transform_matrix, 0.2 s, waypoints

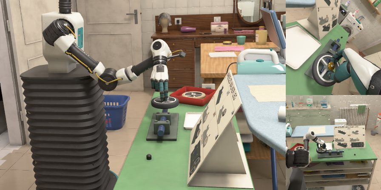R 551 -285 110, 0 0 -100, 7 -100 0, 39, tips 15 20 124, 24 74 126, 7 73 125, -10 42 58, -22 41 53. Base. Camera 717 -1854 588, -16 95 -29, 99 15 -4
matrix: 0.997 0.074 0.002 0.551 0.074 -0.997 0.000 -0.285 0.002 0.001 -1.000 0.110; gripper: 0.039; thumb: 0.015 0.020 0.124; index: 0.024 0.074 0.126; middle: 0.007 0.073 0.125; ring: -0.010 0.042 0.058; little: -0.022 0.041 0.053
base: 0.000 0.000 0.000

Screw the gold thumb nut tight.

matrix: 0.994 0.109 0.002 0.551 0.109 -0.994 0.000 -0.285 0.002 0.000 -1.000 0.111; gripper: 0.041; thumb: 0.015 0.018 0.124; middle: 0.007 0.074 0.125; ring: -0.010 0.040 0.062; little: -0.021 0.039 0.058
